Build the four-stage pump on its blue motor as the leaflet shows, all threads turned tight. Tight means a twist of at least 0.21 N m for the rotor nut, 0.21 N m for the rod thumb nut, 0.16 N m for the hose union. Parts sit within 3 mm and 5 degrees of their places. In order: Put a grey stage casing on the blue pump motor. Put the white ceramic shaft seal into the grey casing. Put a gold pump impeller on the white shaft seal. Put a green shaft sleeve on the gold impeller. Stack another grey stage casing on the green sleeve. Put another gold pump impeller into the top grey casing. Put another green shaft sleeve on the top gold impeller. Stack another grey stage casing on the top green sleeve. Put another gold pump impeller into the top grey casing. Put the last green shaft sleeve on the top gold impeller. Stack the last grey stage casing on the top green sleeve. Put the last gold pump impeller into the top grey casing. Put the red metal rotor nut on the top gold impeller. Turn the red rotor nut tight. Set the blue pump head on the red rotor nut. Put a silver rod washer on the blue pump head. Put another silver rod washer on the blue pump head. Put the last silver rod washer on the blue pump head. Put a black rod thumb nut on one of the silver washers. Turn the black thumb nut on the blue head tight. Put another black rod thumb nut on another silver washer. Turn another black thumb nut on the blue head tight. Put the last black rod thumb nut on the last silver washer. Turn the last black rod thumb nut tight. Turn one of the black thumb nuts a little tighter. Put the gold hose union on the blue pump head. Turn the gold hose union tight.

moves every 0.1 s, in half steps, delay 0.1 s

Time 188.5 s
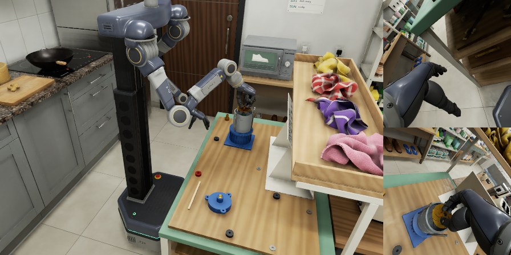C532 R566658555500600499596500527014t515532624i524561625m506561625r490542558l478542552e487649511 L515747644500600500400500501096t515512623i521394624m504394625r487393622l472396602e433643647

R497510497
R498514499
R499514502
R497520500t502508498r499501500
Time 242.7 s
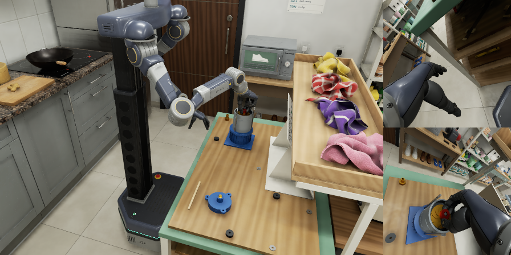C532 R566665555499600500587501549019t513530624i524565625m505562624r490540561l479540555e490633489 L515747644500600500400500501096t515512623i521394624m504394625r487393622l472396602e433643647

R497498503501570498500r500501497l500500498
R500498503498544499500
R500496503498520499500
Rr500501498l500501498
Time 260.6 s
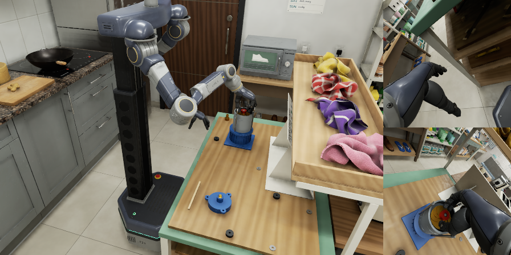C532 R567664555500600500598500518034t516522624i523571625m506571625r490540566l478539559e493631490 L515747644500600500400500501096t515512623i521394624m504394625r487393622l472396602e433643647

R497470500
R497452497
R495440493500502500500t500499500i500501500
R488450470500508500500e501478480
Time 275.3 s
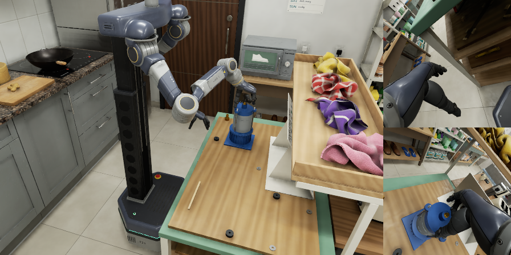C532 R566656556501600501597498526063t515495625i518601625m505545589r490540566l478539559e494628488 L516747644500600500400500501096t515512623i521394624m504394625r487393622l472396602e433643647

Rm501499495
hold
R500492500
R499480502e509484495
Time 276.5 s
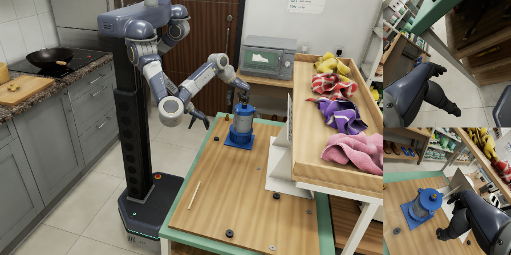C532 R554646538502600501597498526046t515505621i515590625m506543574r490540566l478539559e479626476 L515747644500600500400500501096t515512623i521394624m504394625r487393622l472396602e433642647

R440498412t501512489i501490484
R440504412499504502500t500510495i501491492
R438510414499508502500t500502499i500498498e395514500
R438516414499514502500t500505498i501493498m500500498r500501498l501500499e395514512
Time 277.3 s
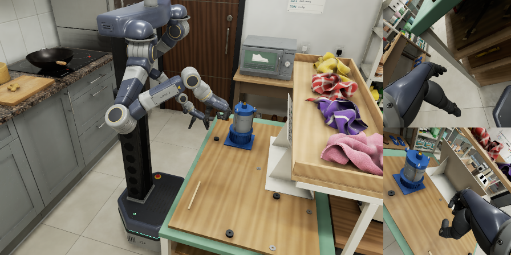C532 R525652497502600500599498511019t516523606i517570607m506543574r490540566l479539559e429636481 L515747644500600500400500501096t515512623i521394624m504394625r487393622l472396602e433643647

R443534418502518501500t500501500i500500501m500501500r499500500e431512547
R443536418499518502500i500501500
R448532424497516500500e477538564
R456526433499514502500e527576584
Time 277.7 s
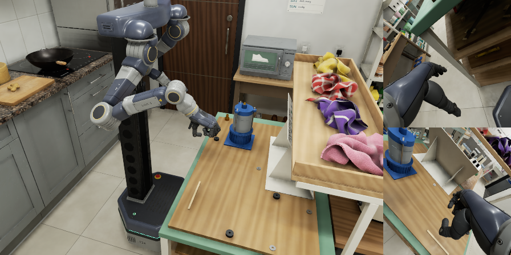C532 R513660479502600500600498498018t517524606i517570608m506544574r490540566l479539559e417641493 L515747644500600500400500501096t515512623i521394624m504394625r487393622l472396602e433643647

R461524443499512502500m500499500e553576581
R458528440499512502500e546554563
R450532428500514503500e534534543
R443536421500516503500e527520527
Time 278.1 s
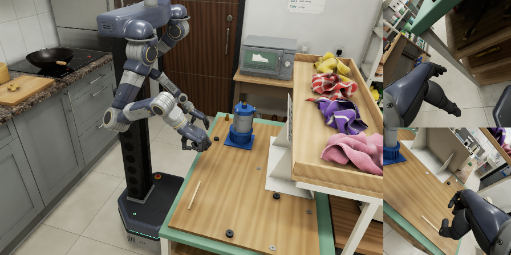C532 R503666464502600500599498488018t517524606i517570607m506543574r490540566l479539559e427654508 L515747644500600500400500501096t515512623i521394624m504394625r487393622l472396602e433643647

R442536416499518502500e526514516
R442536416499518502500e529512506
R443534418499518502500e528508497
R445534419499518502500e526502487
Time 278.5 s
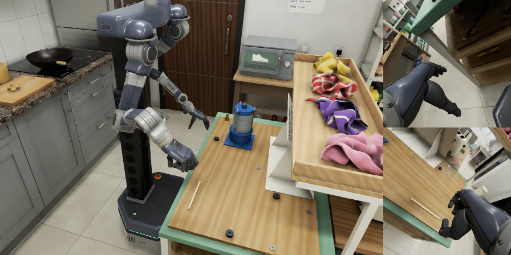C532 R490674446501600501597499475018t517524606i517570607m506543574r490540566l479539559e433656509 L515747644500600500400500501096t515512623i521394624m504394625r487393622l472396602e433643647

R443534418499518502500e524498480
R443534418497518500500e524496473
R443534418497518500500e515490469
R443534418499516502500e500482462
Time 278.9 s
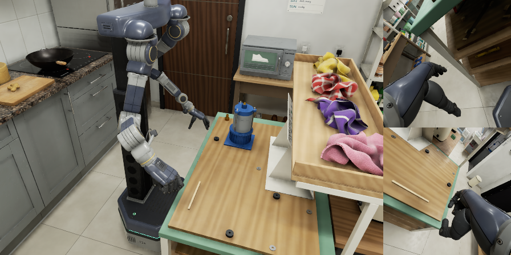C532 R480681430501600501593500464018t517524606i517570607m506543574r490540566l479539559e437656505 L515747644500600500400500501096t515512623i521394624m504394625r487393622l472396602e433643647

R443534418499516502500e490474456
R445532419497518500500
R448530424497518500500
R458524440499514502500
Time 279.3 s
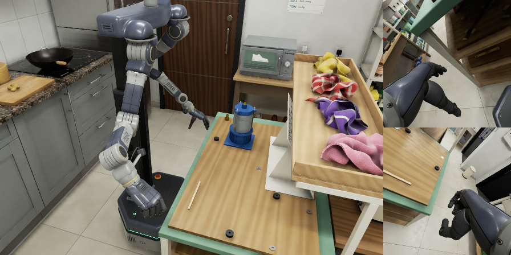C532 R466690409500600501587500451018t517524606i517570607m506543574r490540566l479539559e435649493 L515747644500600500400500501096t515512623i521394624m504394625r487393622l472396602e433643647

R473514460499508502500
R485504480497504500500
R495500493
R497498500
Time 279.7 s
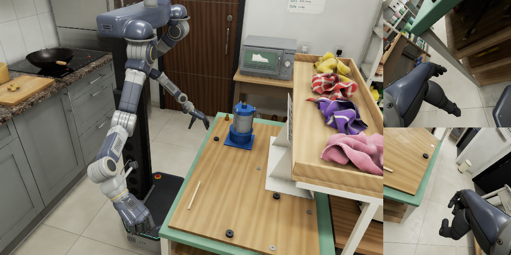C532 R460693402500600500584500446018t517524606i517570607m506543574r490540566l479539559e435646489 L515747644500600500400500501096t515512623i521394624m504394625r487393622l472396602e433643647

hold
hold
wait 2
R502498504
hold
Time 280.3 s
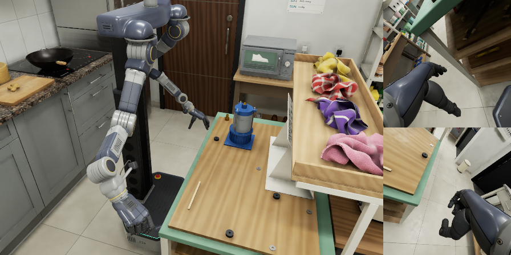C532 R460693401500600500584500446018t517524606i517570607m506543574r490540566l479539559e435646489 L515747644500600500400500501096t515512623i521394624m504394625r487393622l472396602e433643647

R502498504
hold
hold
B500500501
B499496506
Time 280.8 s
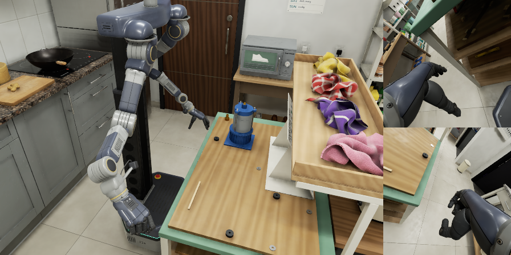C532 R461693402500600500584500446018t517524606i517570607m506543574r490540566l479539559e435646489 L515747644500600500400500501096t515512623i521394624m504394625r487393622l472396602e433643647

B496490516
B493483528
B491476539
B490469548
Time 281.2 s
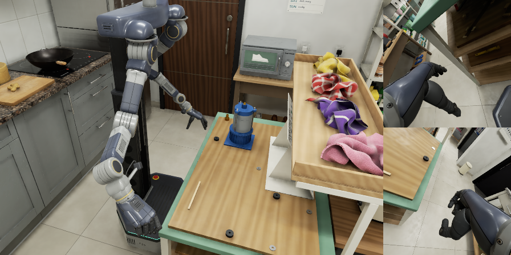C532 R467693400500600500587500450018t517524606i517570607m506543574r490540566l479539559e437646486 L510747644500600500400500497096t515512623i521394624m504394625r487393622l472396602e428643643

B488463557
B487459564
B486455570
R500500500 B486453574
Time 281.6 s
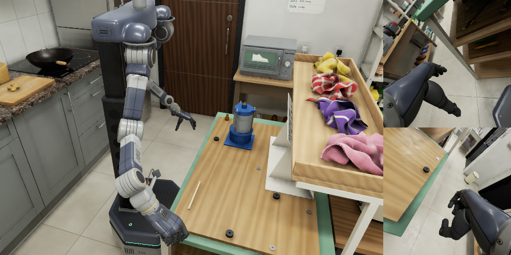C532 R493693391500600500595500468018t517524606i517570607m506543574r490540566l479539559e449646467 L488747639500600500403500477096t515512623i521394624m504394625r487393622l472396602e405643619

B485451577
B485451577
B485452576
B486454573
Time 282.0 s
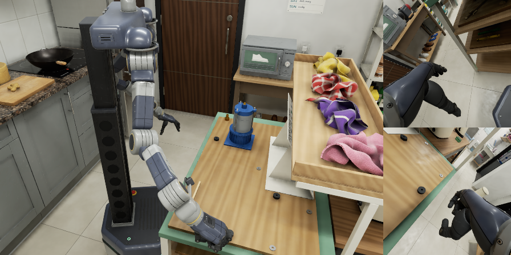C532 R527693388500600500600500491018t517524606i517570607m506543574r490540566l479539559e466646452 L463747628500600500411500455096t515512623i521394624m504394625r487393622l472396602e387643589

B487457568
B488461562
B489466554
B490472545
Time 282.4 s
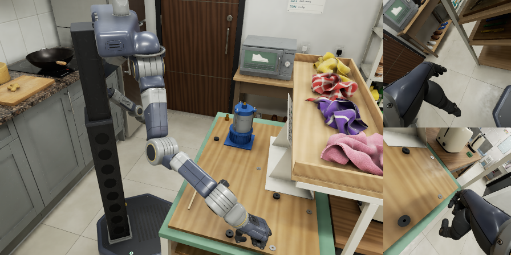C532 R556693392500600500599500512018t517524606i517570607m506543574r490540566l479539559e482646443 L445747614500600500422500438096t515512623i521394624m504394625r487393622l472396602e379643563

B492478535
B495485524
B497492513
hold
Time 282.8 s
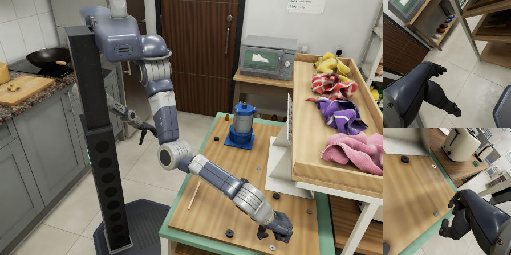C532 R568693395500600500598500521018t517524606i517570607m506543574r490540566l479539559e488646440 L437747607500600500428500431096t515512623i521394624m504394625r487393622l472396602e377643552

hold
hold
hold
hold
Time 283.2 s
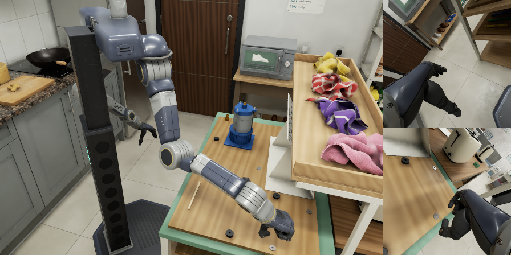C532 R569693397500600500598500521018t517524606i517570607m506543574r490540566l479539559e489646440 L437747607500600500428500431096t515512623i521394624m504394625r487393622l472396602e377643551

R501510498
R503520503
R506536505
R507546503
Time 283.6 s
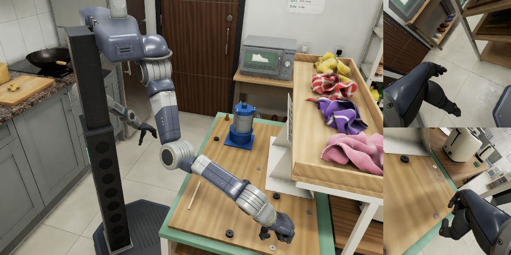C532 R570697396500600500598500521018t517524606i517570607m506543574r490540566l479539559e490646440 L437747606500600500428500431096t515512623i521394624m504394625r487393622l472396602e377643551

R506540502
R502528501
hold
hold
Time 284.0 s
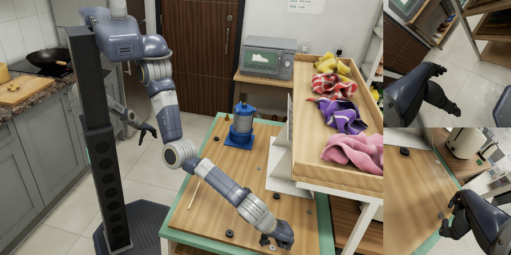C532 R571705396500600500598500521018t517524606i517570607m506543574r490540566l479539559e491645440 L437747606500600500428500431096t515512623i521394624m504394625r487393622l472396602e377643551

R497498500
hold
hold
R499510502
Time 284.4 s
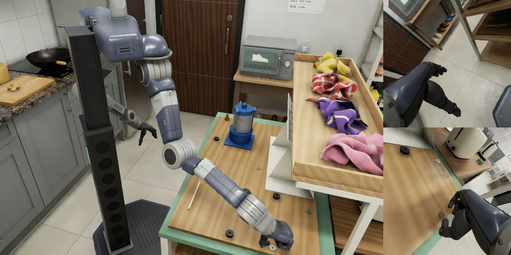C532 R571705396500600500598500521018t517524606i517570607m506543574r490540566l479539559e491645440 L437747606500600500428500431096t515512623i521394624m504394625r487393622l472396602e377643551

R499522502
R500526500
R500522500
R500512500
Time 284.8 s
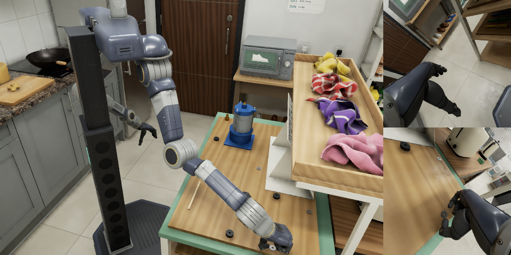C532 R571710396500600500598500521018t517524606i517570607m506543574r490540566l479539559e493645440 L437747606500600500428500431096t515512623i521394624m504394625r487393622l472396602e377643551

R499502502
hold
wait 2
R499500502
R499502502
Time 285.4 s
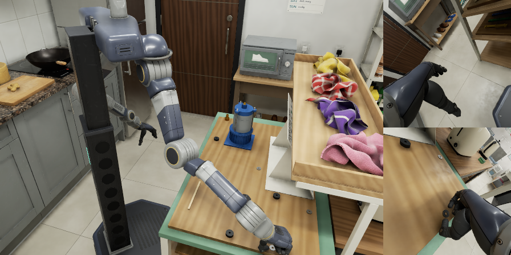C532 R571711396500600500598500521018t517524606i517570607m506543574r490540566l479539559e493645440 L437747606500600500428500431096t515512623i521394624m504394625r487393622l472396602e377643551

R499504502
Rt501504500i500496501
R499500502t501505500i500496501
Ri501495501
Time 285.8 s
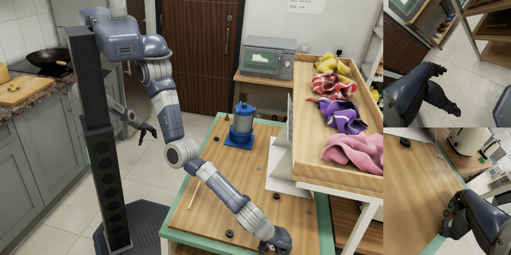C532 R571712396500600500598500521015t517526607i517569608m506543574r490540566l479539559e493644440 L437747606500600500428500431096t515512623i521394624m504394625r487393622l472396602e377643551

R497502500i500495500
Ri501495500
Rt500501500i501495500
R496502502t500502500i501495500
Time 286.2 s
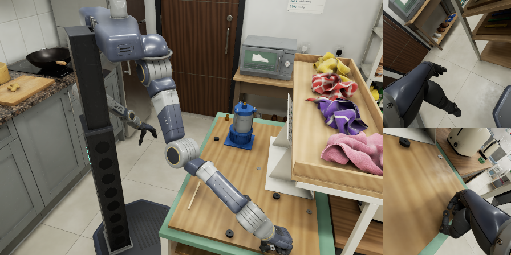C532 R571712396500600500598500521009t518529607i518564608m506543574r490540566l479539559e494644440 L437747606500600500428500431096t515512623i521394624m504394625r487393622l472396602e377643551

Rt500503500i500495500
Rt500500499i499500500
Rt500501499i500498499m500500499r500500499
R496504502t501503498i501496498m500500497r500500497l500500497
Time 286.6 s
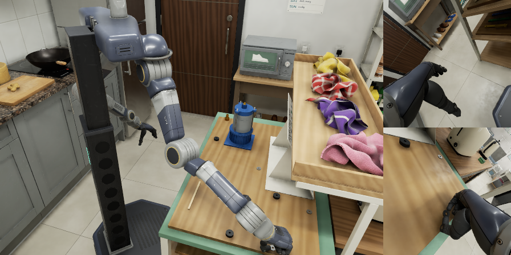C532 R571712396500600500598500521007t517530606i518562608m506543574r490540566l479539559e493644440 L437747606500600500428500431096t515512623i521394624m504394625r487393622l472396602e377643551

Rt500503499
Rt500503499m500500497r500500497
Rm500500497r500500497l501501498
Rm500500497l501501498
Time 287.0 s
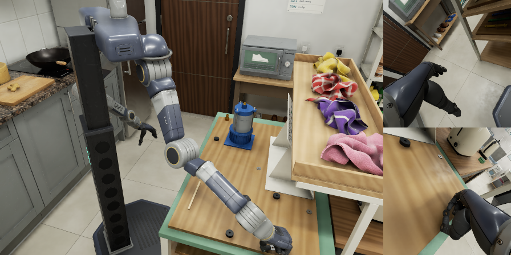C532 R571712396500600500598500521007t518531606i518562608m506543571r490540563l479540556e493644440 L437747606500600500428500431096t515512623i521394624m504394625r487393622l472396602e377643551

Rm500500497r500500497l501501498
Rm500500497r500501497l500500498
hold
Rm500501498l500501498
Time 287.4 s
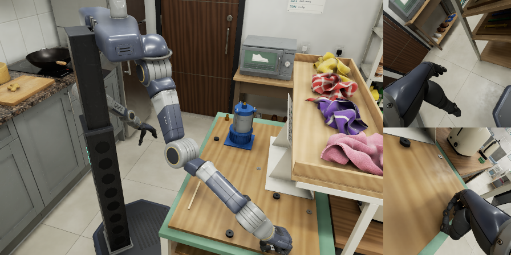C532 R571712396500600500598500521007t518531606i518562608m507543567r490540559l479541554e493644440 L437747606500600500428500431096t515512623i521394624m504394625r487393622l472396602e377643551

hold
R499496502m500501498r500501499
R499488502
R499476504500498500500
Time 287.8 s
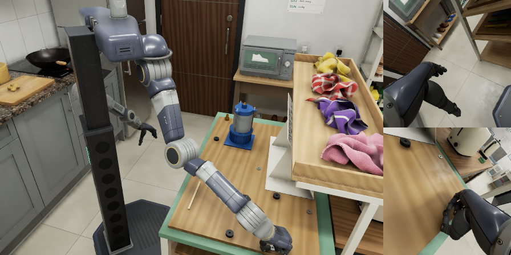C532 R571711396500600500598500521007t518531606i518562608m506544564r490541558l478542552e493645440 L437747606500600500428500431096t515512623i521394624m504394625r487393622l472396602e377643551

R499464520500496500500
R500458538500492500500
R500460567500488500500
R501462588500484500500t500504498i501495498r500501499
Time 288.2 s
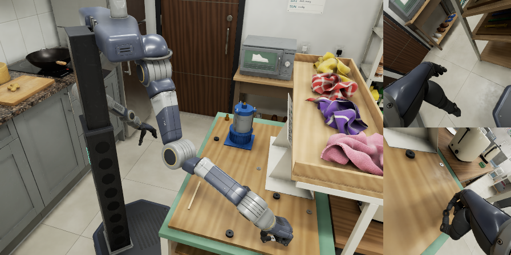C532 R571703404500600500596500527007t518531606i518561608m507544564r490541558l478542552e489649444 L437747606500600500428500431096t515512623i521394624m504394625r487393622l472396602e377643551

R503462598500482500500
R503462601502480501500
R503464601502480501500
R503464601501480498500
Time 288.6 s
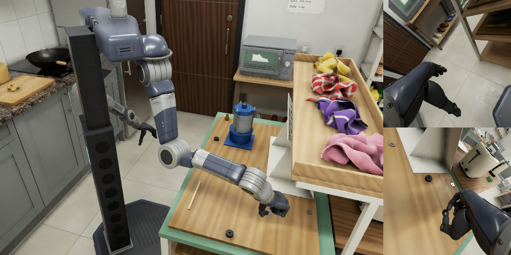C532 R572695426500600500591500540007t518531606i518561608m507544564r490542557l478542552e486654453 L437747606500600500428500431096t515512623i521394624m504394625r487393622l472396602e377643551

R503462601501480498500
R503462601502480501500e495508516
R503462601502480501500e498504512
R502462599502480501500e503504513
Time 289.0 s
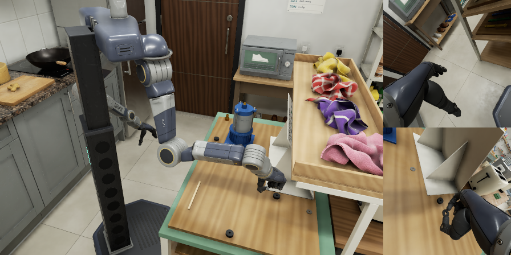C532 R573688446500600500585500552007t518531606i518561608m507544564r490542557l478542552e485656457 L437747606500600500428500431096t515512623i521394624m504394625r487393622l472396602e377643551

R502464599500480500500e507502513
R503464601500480500500e511500509
R505462599503480500500
R503462598503482500500
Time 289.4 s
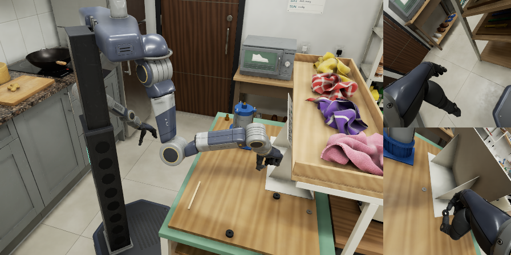C532 R574679470500600500575500566006t518531606i518561608m507544564r490542557l478542552e487656460 L437747606500600500428500431096t515512623i521394624m504394625r487393622l472396602e377643551

R502462599500482500500
R502464599500480500500
R503464601501480498500
R503462601501482498500
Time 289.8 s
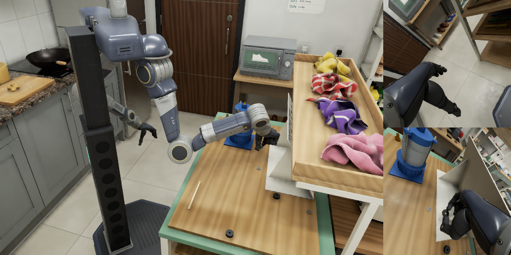C532 R575671493500600500564500576006t518531606i518561608m507544564r490542557l478542552e494655461 L437747606500600500428500431096t515512623i521394624m504394625r487393622l472396602e377643551

R502462599502480501500
R503462598502480501500
R503462598500482500500
R502462599501482498500e555470514
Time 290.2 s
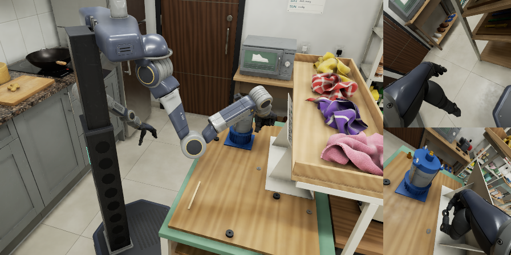C532 R577663515499600500553501585006t518531606i518561608m507544564r490542557l478542552e506650464 L437747606500600500428500431096t515512623i521394624m504394625r487393622l472396602e377643551

R502464599501480498500
R500462598501480498500
R500462598503480500500
R501464594502482501500
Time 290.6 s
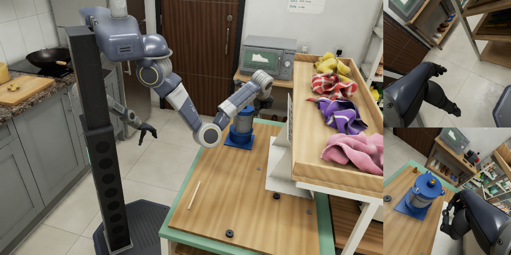C532 R577655537499600500539500592006t518531606i518561608m507544564r490542557l478542552e519642470 L437747606500600500428500431096t515512623i521394624m504394625r487393622l472396602e377643551

R501470581500484500500
R501478562501488498500
R499494536501494498500
R499508514501498498500
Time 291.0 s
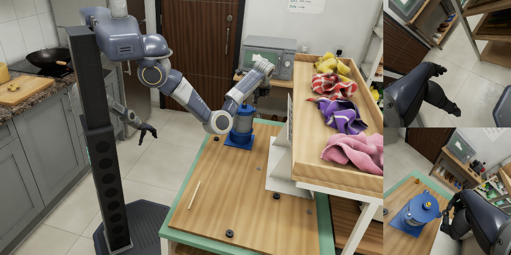C532 R578651551499600500530500595006t518531606i518561608m507545564r490542557l478542552e526636477 L437747607500600500428500431096t515512623i521394624m504394625r487393622l472396602e376642551

R499508504
hold
hold
hold
hold
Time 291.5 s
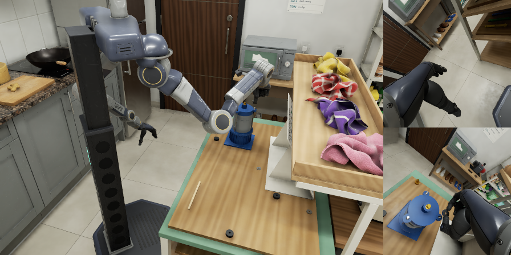C532 R578652551500600500530500595006t518531606i518561608m507545564r490542557l478542552e525636478 L437747606500600500428500431096t515512623i521394624m504394625r487393622l472396602e376642551

R497498497
hold
R497498497
hold
hold
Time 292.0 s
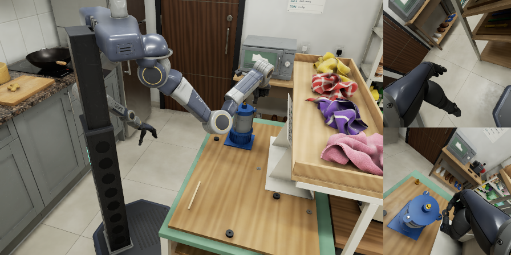C532 R578652551500600500530500595006t518531606i518561608m507545564r490542557l478542552e525637477 L437747606500600500428500431096t515512623i521394624m504394625r487393622l472396602e376642551

R501500498
R504500498
R504498498
hold
hold
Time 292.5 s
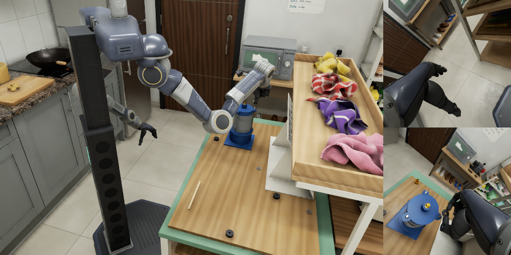C532 R579652551500600500530500595006t518531606i518561608m507545564r490542557l478542552e525636478 L437747606500600500428500431096t515512623i521394624m504394625r487393622l472396602e376642551

hold
R497506500
R497516500
R497524500
R498526499
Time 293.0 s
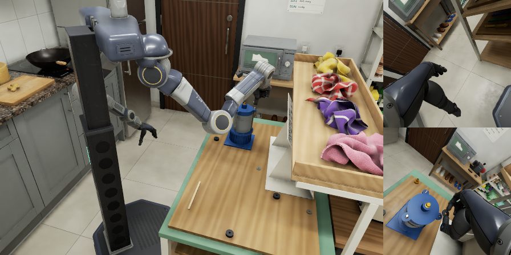C532 R579654551500600500530500595006t518531606i518561608m507545564r490542557l478542552e524638478 L437747606500600500428500431096t515512623i521394624m504394625r487393622l472396602e376642551

R498522499
R497518500
R496516499
R497514497
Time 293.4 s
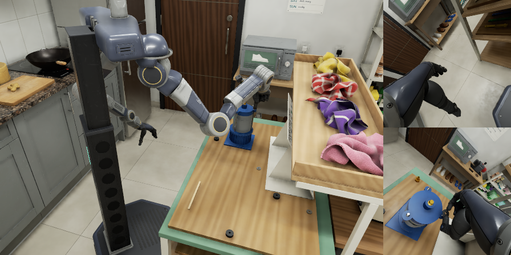C532 R579659551500600500530500595006t518531606i518561608m507545564r490542557l478542552e522639477 L437747606500600500428500431096t515512623i521394624m504394625r487393622l472396602e376642551

R498512499
R497510500t500503499i500497499
R497504500t500501500i500499500
Rt500499500i500501500
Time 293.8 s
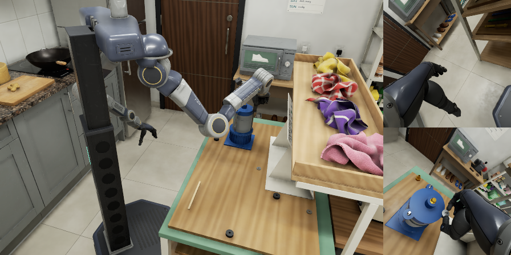C532 R579662551500600500530500595006t517531606i518561608m507545564r490542557l478542552e522640477 L437747606500600500428500431096t515512623i521394624m504394625r487393622l472396602e376642551

Rt500497500i500502500
Rt500496500i500504499
Rt500493501i499508500m500499504r500499502l500498502
Rm500500506r500497504l500499503
